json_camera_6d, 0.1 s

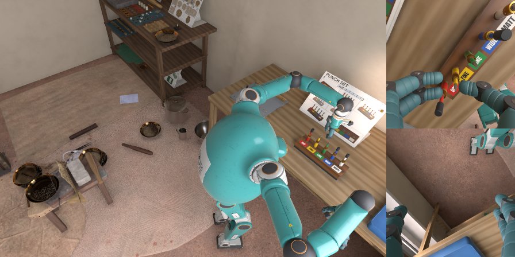R 571 399 1073, 0 66 75, -7 -75 66, 126, tips 0 -75 146, 12 74 147, -12 74 147. L 753 29 1485, 3 62 78, -37 73 -57, 20, tips 0 19 130, 12 -18 131, -12 -18 131. Base. Camera 1306, 0 -66 -75
{"right": {"position": [0.571, 0.399, 1.073], "rotation": [-0.997, 0.054, -0.051, -0.074, -0.750, 0.657], "gripper": 0.126, "thumb": [0.000, -0.075, 0.146], "index": [0.012, 0.074, 0.147], "middle": [-0.012, 0.074, 0.147]}, "left": {"position": [0.753, 0.029, 1.485], "rotation": [0.929, 0.272, -0.251, -0.369, 0.733, -0.571], "gripper": 0.020, "thumb": [0.000, 0.019, 0.130], "index": [0.012, -0.018, 0.131], "middle": [-0.012, -0.018, 0.131]}, "base": [0.000, 0.000, 0.000]}

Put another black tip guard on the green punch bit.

{"right": {"position": [0.571, 0.399, 1.073], "rotation": [-0.997, 0.054, -0.051, -0.074, -0.750, 0.658], "gripper": 0.126, "thumb": [0.000, -0.075, 0.146], "index": [0.012, 0.074, 0.147], "middle": [-0.012, 0.074, 0.147]}, "left": {"position": [0.735, -0.003, 1.522], "rotation": [0.926, 0.282, -0.250, -0.376, 0.729, -0.572], "gripper": 0.021, "thumb": [0.000, 0.020, 0.129], "index": [0.012, -0.019, 0.131], "middle": [-0.012, -0.018, 0.131]}, "base": [0.000, 0.000, 0.000]}
